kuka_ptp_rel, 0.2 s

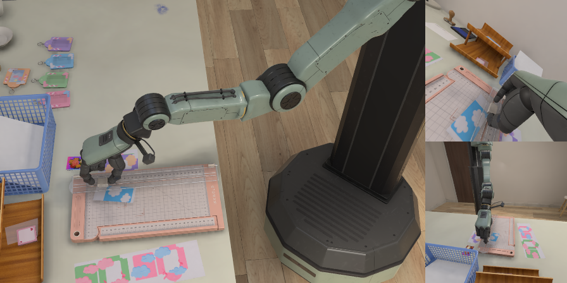R joints 30 42 61 -11 -61 16, 758 -405 41, 8 -7 -99, 72 -69 11, 17, tips 19 31 148, 20 83 150, 8 53 82, -13 49 73. Torso joints 518. Camera 1242 338 1173, -51 -40 -76, -63 78 1

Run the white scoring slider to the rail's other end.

PTP_REL {A1 0.44, A2 5.30, A3 -10.44, A4 -0.95, A5 5.57, A6 1.32}
GRIP(16.0)
SET_thumb({thumb_x 1.0, thumb_y -0.1, thumb_z -0.8})
